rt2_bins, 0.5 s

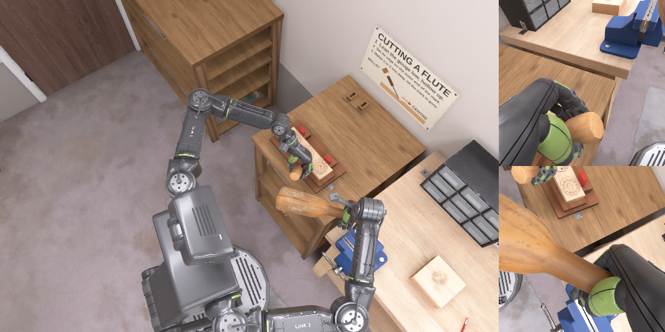R 494 -55 1081, -39 -25 -89, 62 64 -45, 0, tips 13 52 118, 20 40 121, 5 35 118, -11 44 118, -28 47 108. L 459 202 993, -32 -35 -88, -85 51 11, 28, tips -6 -24 121, 22 -65 125, 5 -69 126, -12 -73 122, -27 -66 109. Base. Camera 107 -254 2278, 14 39 -91, 93 -37 -2

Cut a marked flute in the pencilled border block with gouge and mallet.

0 128 128 128 128 128 128 255 128 128 128 128 128 128 128 128 128 128 128 128 128 128 128 127 126 124 132 132 138 219 127 128 128 128 128 128 128 128 128 128 128 128 128 128 128 128 128 128
